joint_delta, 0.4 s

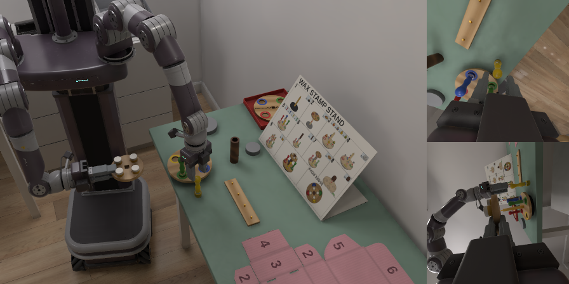R joints -17 86 9 66 -81 -87 109, 449 164 168, -13 99 0, -1 0 -100, 11. L joints 32 50 23 77 0 30 6, 446 427 121, 0 0 -100, 62 -78 0, 40. Torso joints 877. Base. Camera 1444 370 1279, -70 8 -71, 11 99 0

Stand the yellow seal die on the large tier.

R500500500500500499500489 L500528503482500486500500 B500500500
